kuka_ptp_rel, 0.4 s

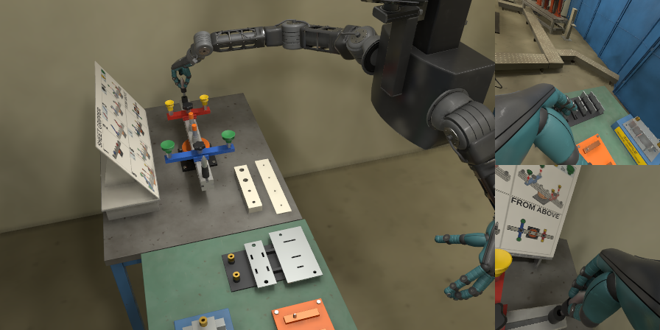R joints 52 70 -50 61 55 -56 37, 581 -718 205, 1 -2 -100, 73 -68 2, 8, tips 14 35 123, 23 56 124, 5 60 125, -10 43 56. L joints -21 37 74 135 66 -97 76, 327 543 403, 64 -45 -62, -40 -89 24, 96, tips 15 12 123, 21 -106 124, 4 -106 125, -13 -107 122. Torso joints 408. Base. Camera 908 959 1202, -26 -71 -65, -93 36 -3

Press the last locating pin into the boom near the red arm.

R: PTP_REL {A1 -1.50, A2 0.54, A3 0.11, A4 0.70, A5 0.38, A6 1.96, A7 1.22}
R: GRIP(0.0)
R: SET_thumb({thumb_x 0.5, thumb_y -0.8, thumb_z 1.3})
R: SET_index({index_x 0.6, index_y 0.6, index_z 0.1})
R: SET_middle({middle_x 0.8, middle_y 1.6, middle_z 1.0})
